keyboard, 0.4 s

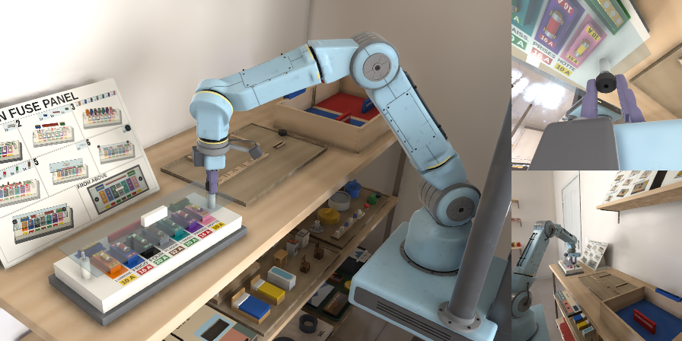R -65 565 987, 1 100 0, -27 0 96, 25. Base. Camera 677, 2 47 88, 100 -5 0

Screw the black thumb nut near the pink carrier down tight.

> a11 w2 e49 x25
